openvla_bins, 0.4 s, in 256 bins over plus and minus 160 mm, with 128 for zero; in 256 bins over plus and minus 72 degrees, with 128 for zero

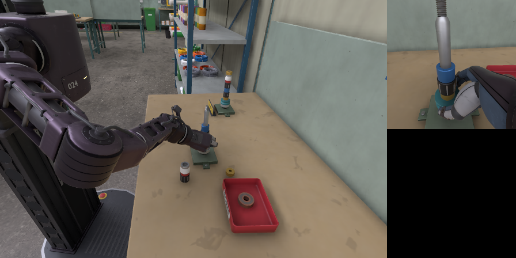R 40 48 725, 15 28 95, 97 16 -21, 41, tips 13 12 104, 19 65 105, 6 65 105, -8 36 47, -19 35 42. Camera 506, 3 -84 -55

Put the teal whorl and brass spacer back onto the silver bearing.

128 133 131 128 128 128 136 126 111 131 129 137 129 128 136 130 128 128 128 128 128 128
